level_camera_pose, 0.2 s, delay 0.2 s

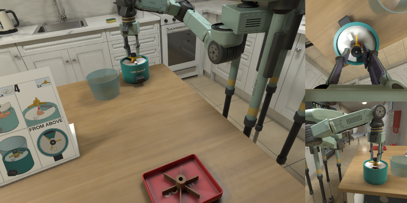R -125 334 953, 0 100 0, -98 0 18, 37. Base. Camera 481, -4 56 83, 100 7 0
R469584488500600500402500518037 B500500500

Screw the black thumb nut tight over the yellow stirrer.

R469583489500600500426500432037
